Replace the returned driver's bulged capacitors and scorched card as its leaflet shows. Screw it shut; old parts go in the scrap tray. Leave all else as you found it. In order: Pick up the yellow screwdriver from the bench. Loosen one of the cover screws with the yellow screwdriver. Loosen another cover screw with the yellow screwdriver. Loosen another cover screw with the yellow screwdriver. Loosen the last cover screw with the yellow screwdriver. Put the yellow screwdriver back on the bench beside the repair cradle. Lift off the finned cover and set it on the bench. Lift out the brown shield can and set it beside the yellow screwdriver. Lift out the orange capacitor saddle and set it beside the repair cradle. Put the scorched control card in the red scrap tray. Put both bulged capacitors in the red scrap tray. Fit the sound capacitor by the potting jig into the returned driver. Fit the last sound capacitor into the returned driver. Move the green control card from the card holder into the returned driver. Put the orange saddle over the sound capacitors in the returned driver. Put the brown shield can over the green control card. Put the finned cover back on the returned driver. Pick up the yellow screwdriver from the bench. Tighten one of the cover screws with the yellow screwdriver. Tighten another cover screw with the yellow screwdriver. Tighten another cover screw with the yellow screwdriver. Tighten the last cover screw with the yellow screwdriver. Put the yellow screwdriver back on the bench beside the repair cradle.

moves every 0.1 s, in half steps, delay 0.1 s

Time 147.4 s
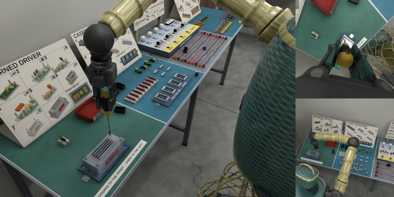C539 R461626404500600501600500494031e531534496

R501502498500394500500
R503502499500396500500e496534514
R503502499500398500500
R502502501498398499500e496536514
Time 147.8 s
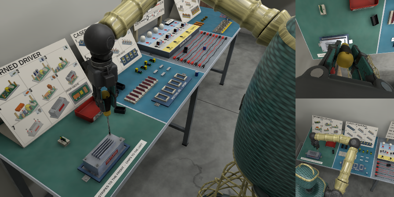C539 R461626403499600500574501567031e530542499

R502502501501396498500e494538510
R502502501501396498500
R502502501503396499500e493526503
R502502501502396501500
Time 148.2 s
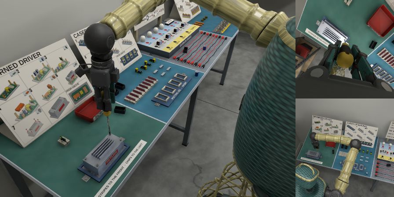C539 R461626404500600499507501600031e530548502

R500500500502416501500e494520501
R500492500501458498500
R500486500501508498500
R500488500500560500500e503478495
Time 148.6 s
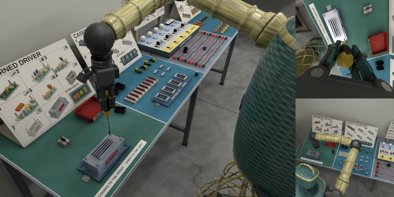C539 R461625404500600500461500592031e529553503

R501496498500592500500e503476492
R499498497500602500500e502472489
R498498499501604498500e502470489
R501498498500602500500
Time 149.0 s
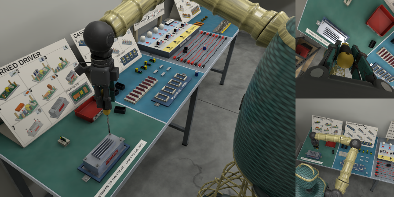C539 R461624404500600500526500597031e530547502

R501498498500602500500e505468489
R501498498500604500500e505472489
R499500502501604498500
R498500499500604500500e504466486
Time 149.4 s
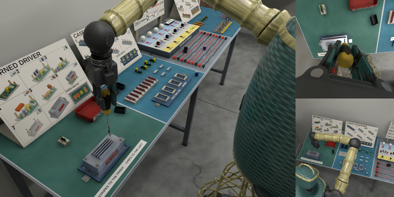C539 R461624404500600500586500551031e531541499

R499498497500606500500
R500498500500608500500e506464483
R500498500500608500500
R500500500498608499500e507460478
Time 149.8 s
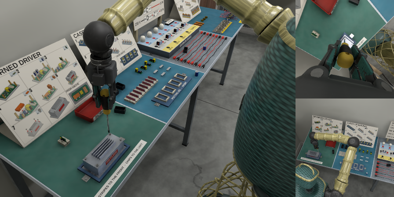C539 R461624404500600500597500475031e532533496

R501496498498608499500e507460478
R500498500501610498500e506460475
R500500500501610498500
R500498500500608500500e509452466
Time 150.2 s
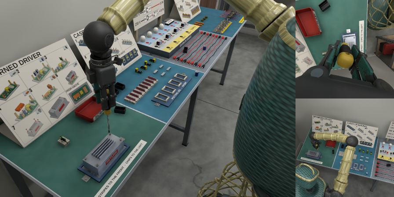C539 R461624404500600500548500412031e533524491

R501496498500608500500
R502498501500612500500e511450460
R500500500500612500500
R501500498498614499500e510450450
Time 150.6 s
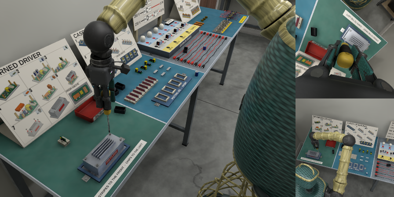C539 R461624404500600500468500405031e536513482

R501500498499612497500e510450445
R500500500501616498500e512448439
R500498500500604500500
R501498498500560500500
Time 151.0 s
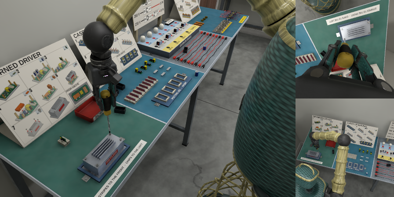C539 R461625404500600500408500461031e538502470

hold
R499500502500502500500
hold
hold
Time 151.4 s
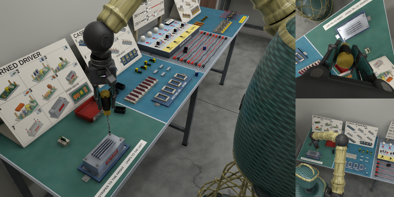C539 R461624404500600500403500477031e539498465

R500502500
R501506503
R501510503
R500508500500486500500e493514512
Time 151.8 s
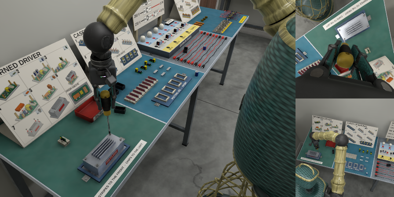C539 R461625404500600500403500477031e539498465

R499504497502442501500e488532538
R498504499500400500500
R499504502500384500500e485558566
R500502500499386502500
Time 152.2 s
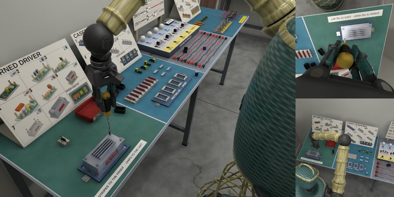C539 R461626404500600500426500433031e537504472

R501502498499386502500e488558554
R499502497500386500500
R500502500500388500500e489556545
R500502500499390502500
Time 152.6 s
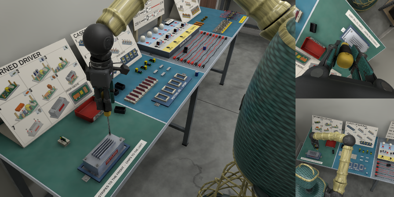C539 R461626403500600501502501400031e534515483

R502504501499390502500e490554539
R500504500500390500500
R500504500500392500500e491550530
R500504500500392500500
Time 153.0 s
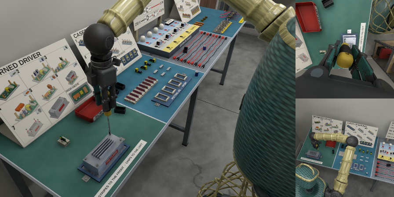C539 R461626404500600500574500432031e533526491

R502504501499392502500e494546525
R500504500500390500500e494548525
R500504500500390500500
R500502500500392500500e494540517
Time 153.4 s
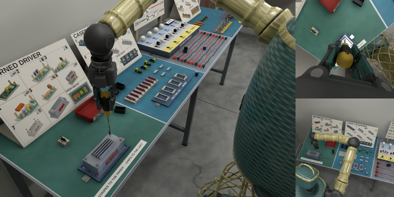C539 R461626404500600500600500506031e531535496

R501502498500394500500
R502502501500396500500e493538512
R502504501500396500500
R502502501501396498500e495534511
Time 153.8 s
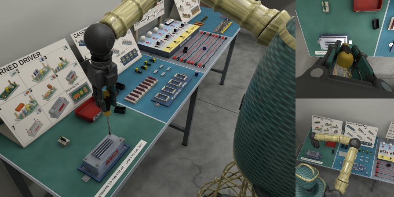C539 R461626404499600500566501575031e530542500

R502502501501396498500
R500502500501396498500e495532508
R502502501501396498500
R502502501502402501500e495526504
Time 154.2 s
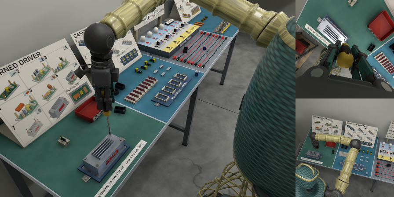C539 R461626404500600500495500600031e530549502

R500494500502438501500
R500488500500486500500
R500488500501540498500e500482493
R501494498501582498500e501476491
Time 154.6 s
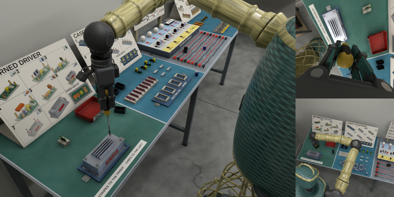C539 R462624404500600500465500594031e530552503

R499496497500600500500e504472493
R498498499500602500500e504472493
R500498500500602500500e504470490
R501498498500604500500e505468489
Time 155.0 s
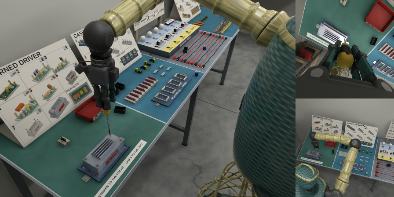C539 R461624404500600500536500593031e530546501

R501500498500604500500e505468489
R500498500500604500500e504466486
R500498500501604498500e504466486
R501498498501606498500
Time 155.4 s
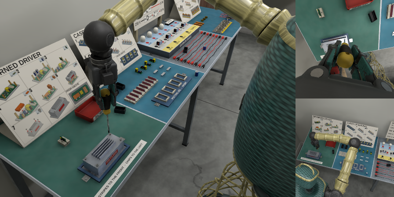C539 R461624404500600500591500541031e531539499

R498498499500608500500e506462483
R498498499500610500500
R500500500500608500500e507462481
R500498500500608500500
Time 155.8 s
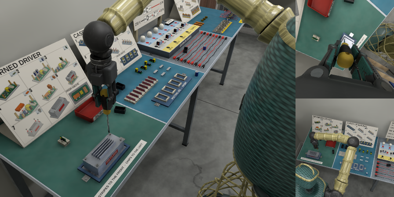C539 R461624404500600500593500463031e532531495

R501498498500608500500e509458475
R501498498500608500500
R501500498498608499500e508454468
R500498500498608499500e508454468
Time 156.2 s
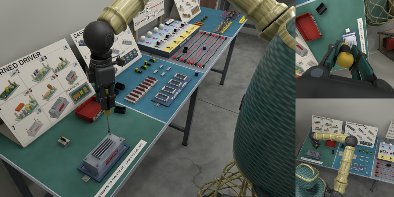C539 R461624404500600500537500407031e534521489

R500498500501610498500e509452463
R500498500501614498500
R500500500500614500500e513446449
R500500500500614500500
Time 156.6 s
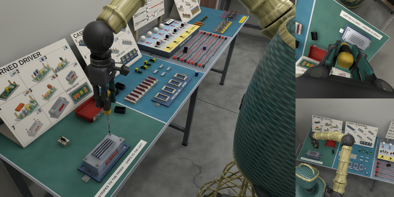C539 R461624404500600500457500410031e536511480

R500500500500616500500e514448440
R501498498500614500500
R501498498500578500500
R500498500500532500500
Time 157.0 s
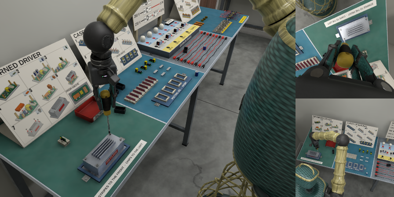C539 R461624404500600500404500471031e539499467

Re499502502
hold
R500498500500500500500
hold
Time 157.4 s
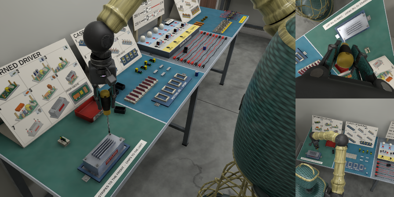C539 R461624404500600500403500477031e539497465

R501500498
R503504499
R503506499
R503508499500498500500
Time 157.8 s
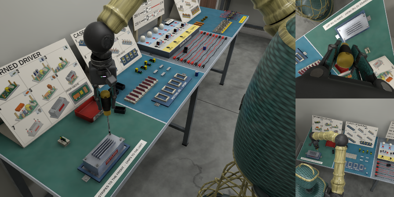C539 R462625404500600500403500477031e539497465

R500508500500460500500e490524527
R499504502500412500500e486546557
R498502503500390500500e486556569
R499502502500386500500
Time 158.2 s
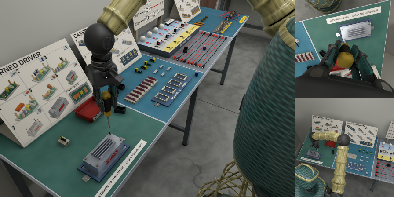C539 R461626404500600500421500439031e538502470

R501502498500386500500e486558557
R501502498500386500500
R499502502499386502500e490558550
R499502502499390502500e490556546
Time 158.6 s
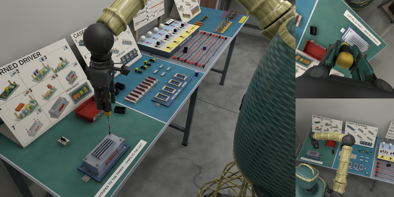C539 R461626404500600500493500400031e535513482

R500502500500390500500
R500502500500392500500e490550531
R500502500500392500500
R500502500500392500500e491550530
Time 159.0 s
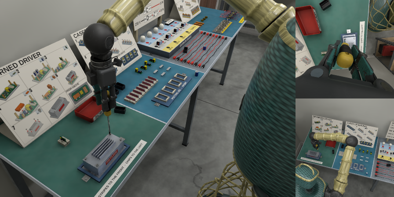C539 R461626404500600500567500426031e533524490

R501502498500390500500
R501502498500392500500e492544524
R501502498498392499500
R500502500498394499500e495542520
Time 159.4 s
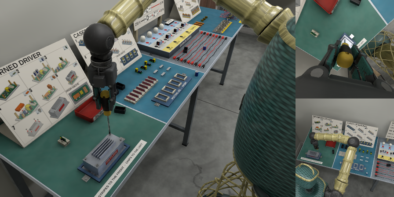C539 R461626403499600501600501499031e531533496

R502502501498396499500e496542518
R503502499500396500500e495540516
R503502499500398500500
R502502501501396498500e495532511
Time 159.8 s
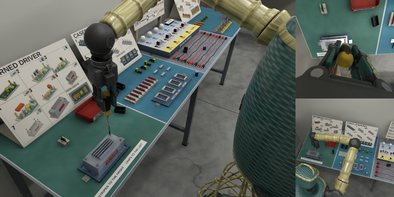C539 R461626404499600500572501569031e531542500

R502502501501394498500
R502502501501396498500e492532505
R500502500503396499500
R500502500502398501500e496528507
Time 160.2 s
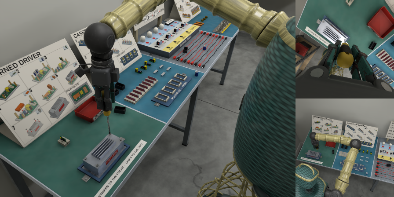C539 R462626404500600499503501600031e530548502

R500496500502424501500
R502488501500466500500
R500486500501518498500e501492498
R499490497501568498500e501480494
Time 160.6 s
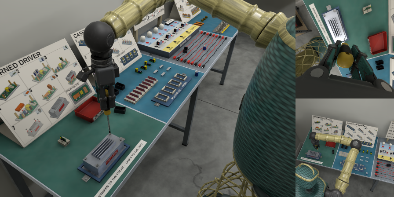C539 R462624404500600500462500592031e530551503

R499498497500596500500e504472493
R501498498500602500500e504470490
R503500499500604500500e504470490
R498498499500604500500e505468489
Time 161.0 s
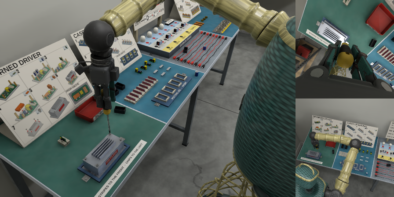C539 R462624404500600500529500596031e530547501

R499500497501604498500e503468488
R501498498501606498500e504466486
R500498500500608500500e506464487
R500498500500606500500
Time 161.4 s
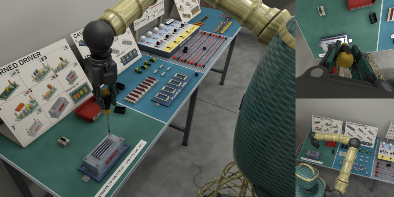C539 R462624403500600500588500547031e531539499

R500498500500608500500e506460483
R499498497500608500500e506464483
R499498497500608500500
R500498500501608498500e508458476
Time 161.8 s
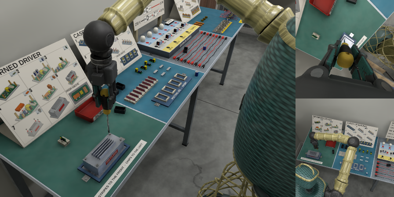C539 R461624403500600500595500469031e532531495

R500498500500608500500
R500500500500608500500e510456473
R500498500498608499500
R500498500498610499500e509454466
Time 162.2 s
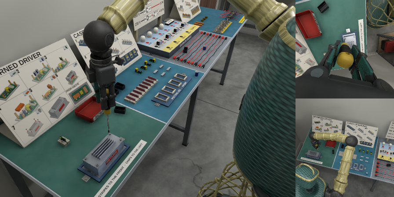C539 R461624404500600500544500410031e534522489

R500498500501610498500e509452463
R501500498501610498500
R500498500500616500500e513444449
R501498498500618500500
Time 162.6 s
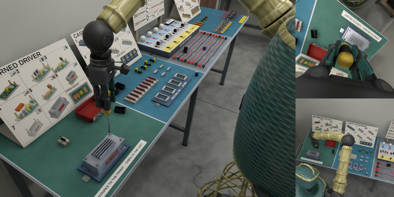C539 R461624404500600500463500407031e536511481

R503500499500618500500e513446437
R500500500501618498500
R500498500500588500500e511462448
R500498500500540500500
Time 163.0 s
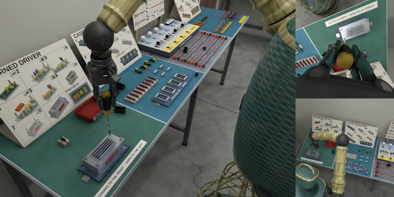C539 R461624404500600500405500468031e539499467

hold
R499500502500502500500
hold
R501498498
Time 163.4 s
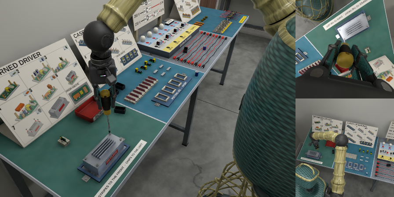C539 R461624404500600500403500477031e540497464

hold
R500502500
R501506498
R501510498500498500500
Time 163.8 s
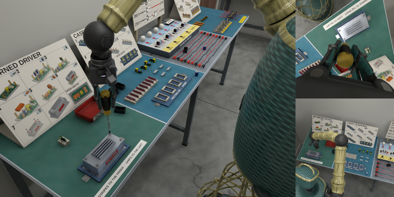C539 R461624404500600500403500477031e540497464

R501508498500468500500
R500504500500422500500e487538551
R499502502500390500500
R498502503500380500500e486562571
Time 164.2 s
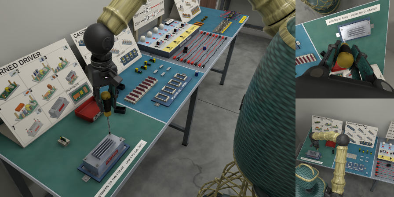C539 R462625403500600501418500443031e538501468

R500502500499382502500
R500502500499386502500e488558556
R500502500500386500500e487558551
R500502500500390500500
